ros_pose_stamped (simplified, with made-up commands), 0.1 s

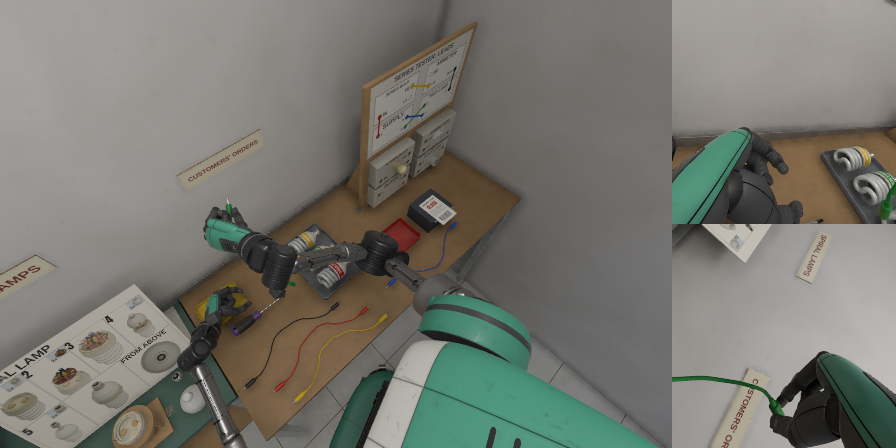R 587 -193 476, 62 -74 -26, 77 63 4, 1, tips 14 35 125, 16 58 127, 7 45 66, -10 42 59, -22 41 53. L 597 -108 152, -28 -71 -65, -93 37 -1, 20, tips 15 -22 124, 15 -71 125, 6 -43 74, -10 -40 66, -21 -39 60. Base. Camera 162 44 1053, 29 -47 -84, -88 -48 -4
right_pose: {position: {x: 0.5868, y: -0.1932, z: 0.4763}, orientation: {x: 0.352, y: 0.712, z: -0.246, w: 0.556}}
right_gripper: {position: 0.0012}
right_thumb: {thumb_x: 0.0138, thumb_y: 0.0351, thumb_z: 0.1249}
right_index: {index_x: 0.0156, index_y: 0.0580, index_z: 0.1265}
right_middle: {middle_x: 0.0067, middle_y: 0.0446, middle_z: 0.0664}
right_ring: {ring_x: -0.0098, ring_y: 0.0419, ring_z: 0.0586}
right_little: {little_x: -0.0217, little_y: 0.0407, little_z: 0.0532}
left_pose: {position: {x: 0.5968, y: -0.1078, z: 0.1520}, orientation: {x: 0.507, y: -0.752, z: 0.238, w: 0.347}}
left_gripper: {position: 0.0199}
left_thumb: {thumb_x: 0.0148, thumb_y: -0.0223, thumb_z: 0.1243}
left_index: {index_x: 0.0155, index_y: -0.0709, index_z: 0.1252}
left_middle: {middle_x: 0.0062, middle_y: -0.0434, middle_z: 0.0742}
left_ring: {ring_x: -0.0100, ring_y: -0.0401, ring_z: 0.0661}
left_little: {little_x: -0.0213, little_y: -0.0390, little_z: 0.0597}
base: {forward: 0.0000, left: 0.0000, turn_left: 0.000}

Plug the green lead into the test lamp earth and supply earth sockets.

right_pose: {position: {x: 0.5868, y: -0.1930, z: 0.4761}, orientation: {x: 0.352, y: 0.712, z: -0.246, w: 0.555}}
right_gripper: {position: 0.0000}
right_thumb: {thumb_x: 0.0150, thumb_y: 0.0435, thumb_z: 0.1227}
right_index: {index_x: 0.0167, index_y: 0.0497, index_z: 0.1241}
right_middle: {middle_x: 0.0067, middle_y: 0.0446, middle_z: 0.0665}
right_ring: {ring_x: -0.0099, ring_y: 0.0419, ring_z: 0.0585}
right_little: {little_x: -0.0214, little_y: 0.0406, little_z: 0.0533}
left_pose: {position: {x: 0.5966, y: -0.1077, z: 0.1520}, orientation: {x: 0.507, y: -0.752, z: 0.238, w: 0.347}}
left_gripper: {position: 0.0200}
left_thumb: {thumb_x: 0.0149, thumb_y: -0.0221, thumb_z: 0.1244}
left_index: {index_x: 0.0154, index_y: -0.0710, index_z: 0.1251}
left_middle: {middle_x: 0.0061, middle_y: -0.0434, middle_z: 0.0747}
left_ring: {ring_x: -0.0101, ring_y: -0.0402, ring_z: 0.0654}
left_little: {little_x: -0.0210, little_y: -0.0390, little_z: 0.0598}
base: {forward: 0.0000, left: -0.0001, turn_left: 0.000}
